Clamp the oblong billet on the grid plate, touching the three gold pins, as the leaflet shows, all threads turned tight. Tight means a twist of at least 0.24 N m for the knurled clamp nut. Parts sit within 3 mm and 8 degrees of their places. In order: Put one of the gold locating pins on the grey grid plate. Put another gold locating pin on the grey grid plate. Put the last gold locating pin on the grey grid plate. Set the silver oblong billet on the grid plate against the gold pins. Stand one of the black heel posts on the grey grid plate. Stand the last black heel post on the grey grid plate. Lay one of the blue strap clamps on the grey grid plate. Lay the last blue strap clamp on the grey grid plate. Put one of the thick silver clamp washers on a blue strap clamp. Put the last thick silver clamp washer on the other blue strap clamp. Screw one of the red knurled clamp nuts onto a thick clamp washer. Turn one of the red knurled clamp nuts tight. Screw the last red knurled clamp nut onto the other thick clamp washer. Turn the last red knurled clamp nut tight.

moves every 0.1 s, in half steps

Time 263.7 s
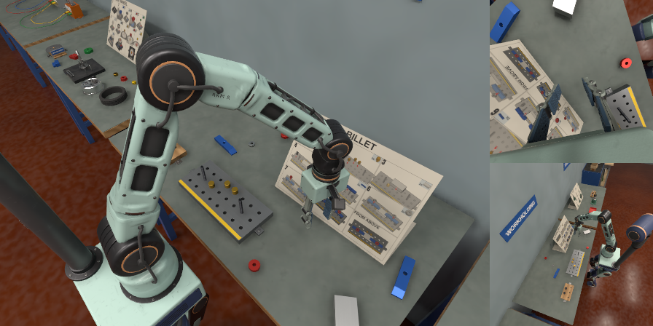C547 R540682369500600500410500457060e472559353

R520522422500528500500
R522522413500528500500
R522524410500528500500
R523524408500530500500
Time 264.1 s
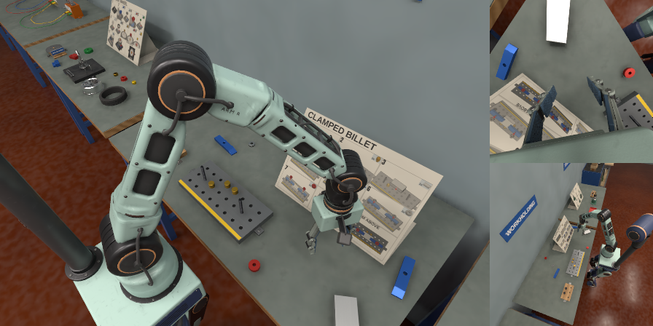C547 R544687351500600501403500477076e478561349

R522524410499528498500
R522526410499528498500
R522530413500528500500
R521534416500528500500
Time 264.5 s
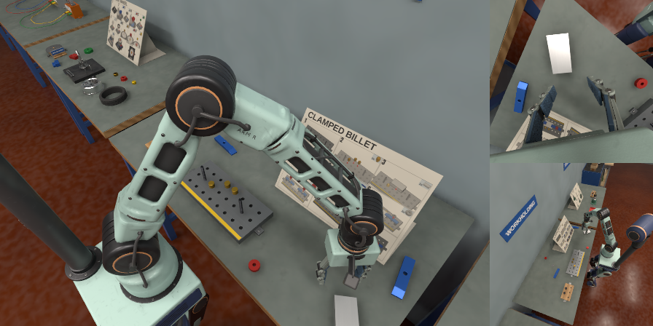C547 R549693331500600501400500499076e486564343

R519536427499526498500e541528488
R515538442499522498500e537528490
R509536464499514498500
R504530482499508498500
